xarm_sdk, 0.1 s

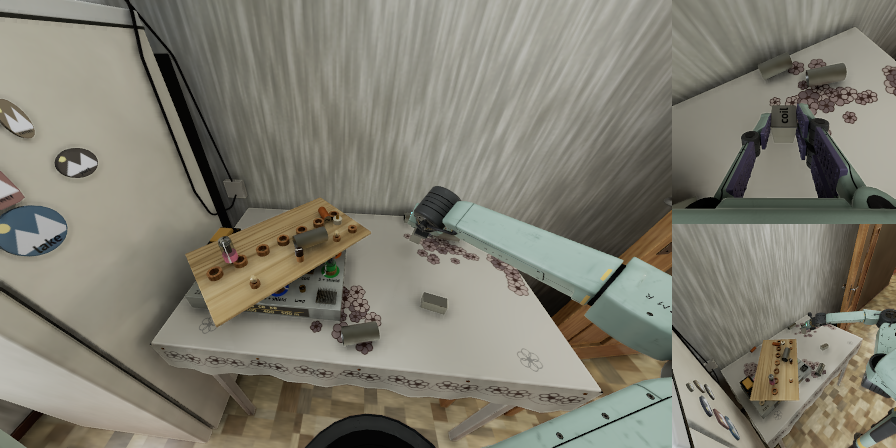R 833 -33 133, 70 0 -72, -15 -98 -14, 31. Base. Head 20 38. Camera 237 30 564, 74 27 -62, 34 -94 0
arm.set_servo_cartesian([833.2, -33.4, 132.7, -168.8, -42.9, -16.2])
arm.set_gripper_position(218)
base.move(0.0, 0.0, 0.0)
head.move(20.1, 38.0)

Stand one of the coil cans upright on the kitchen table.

arm.set_servo_cartesian([839.7, -7.6, 146.7, -172.8, -48.8, -7.2])
arm.set_gripper_position(146)
base.move(0.0, 0.1, 0.0)
